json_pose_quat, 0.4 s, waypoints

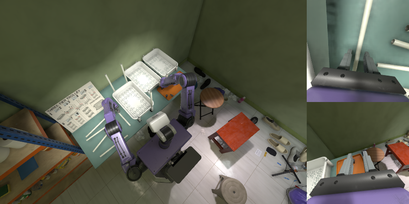R 389 -574 181, -19 -92 -34, -98 20 0, 31. L 612 73 32, 0 -12 -99, -3 99 -12, 36. Base. Camera -21 129 1259, 34 -28 -90, -67 -74 -2
{"right": {"position": [0.389, -0.574, 0.181], "rotation": [0.445, 0.517, -0.635, 0.362], "gripper": 0.031}, "left": {"position": [0.612, 0.073, 0.032], "rotation": [0.001, -0.013, 0.998, -0.061], "gripper": 0.036}, "base": [0.000, 0.000, 0.000]}

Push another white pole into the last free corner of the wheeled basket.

{"left": {"position": [0.612, 0.071, 0.014], "rotation": [0.002, -0.013, 0.998, -0.061]}}
